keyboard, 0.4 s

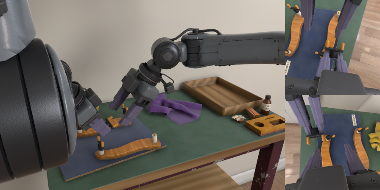R -63 334 623, -58 81 -5, -50 -31 81, 55. L -104 344 564, 39 82 43, 53 18 -83, 16. Base. Camera 480, 0 41 91, 100 0 0

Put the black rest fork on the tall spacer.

R> d34 r24 w9 i2 q3 j20 L> d18 r2 w55 i22 e11 l5 x6
